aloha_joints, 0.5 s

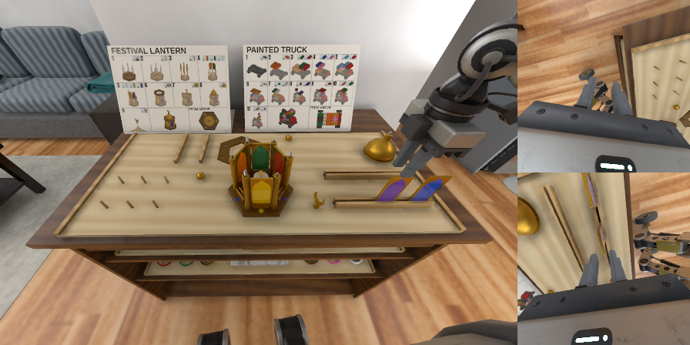R joints 123 81 -114 118 -82 95 -45, 351 -358 154, 0 1 -100, -99 15 0, 20. L joints 111 96 -90 119 -81 110 -101, 292 425 194, 0 0 -100, 81 -58 0, 30. Torso joints 354. Base. Head -9 46. Camera 120 -13 428, 69 -11 -72, -16 -99 0
[1.941, 1.681, -1.564, 2.084, -1.414, 1.913, -1.762, 0.27, 2.140, 1.418, -1.991, 2.065, -1.425, 1.651, -0.790, 0.19, 0.354, 0.000, 0.000, 0.000, -0.158, 0.800]

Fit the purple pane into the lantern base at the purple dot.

[1.941, 1.681, -1.564, 2.084, -1.415, 1.913, -1.762, 0.27, 2.133, 1.456, -1.985, 2.045, -1.450, 1.668, -0.844, 0.19, 0.354, 0.000, 0.000, 0.000, -0.158, 0.800]
